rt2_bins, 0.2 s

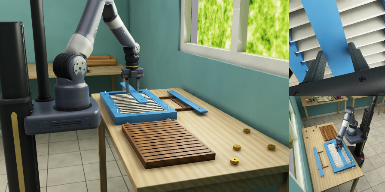R 389 254 74, 0 0 -100, 100 -1 0, 43. Base. Camera 5 -1312 448, 27 93 -24, 96 -28 0

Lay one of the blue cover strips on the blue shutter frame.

0 90 129 126 128 128 128 176 128 128 128
